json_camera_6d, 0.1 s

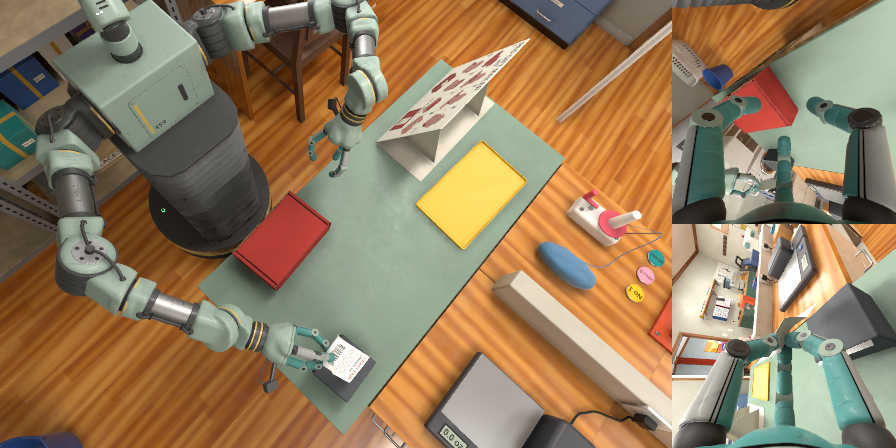R -19 294 829, 89 35 28, -33 9 94, 0, tips 0 -8 146, 8 5 145, -6 4 144. L -21 -165 983, -38 56 74, 56 -50 66, 59, tips 0 38 146, 32 -19 146, -32 -18 146. Base. Camera 1919, 10 -29 -95
{"right": {"position": [-0.019, 0.294, 0.829], "rotation": [-0.303, 0.932, -0.198, -0.333, 0.091, 0.939], "gripper": 0.000, "thumb": [0.000, -0.008, 0.146], "index": [0.008, 0.005, 0.145], "middle": [-0.006, 0.004, 0.144]}, "left": {"position": [-0.021, -0.165, 0.983], "rotation": [-0.736, -0.665, 0.128, 0.563, -0.495, 0.661], "gripper": 0.059, "thumb": [0.000, 0.038, 0.146], "index": [0.032, -0.019, 0.146], "middle": [-0.032, -0.018, 0.146]}, "base": [0.000, 0.000, 0.000]}

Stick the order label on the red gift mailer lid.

{"right": {"position": [-0.020, 0.294, 0.827], "rotation": [-0.304, 0.932, -0.197, -0.334, 0.090, 0.938], "gripper": 0.000, "thumb": [0.000, -0.005, 0.145], "index": [0.005, 0.003, 0.143], "middle": [-0.004, 0.003, 0.143]}, "left": {"position": [-0.021, -0.164, 0.983], "rotation": [-0.736, -0.665, 0.129, 0.563, -0.495, 0.662], "gripper": 0.060, "thumb": [0.000, 0.038, 0.146], "index": [0.033, -0.019, 0.146], "middle": [-0.033, -0.018, 0.147]}, "base": [0.000, 0.000, 0.000]}
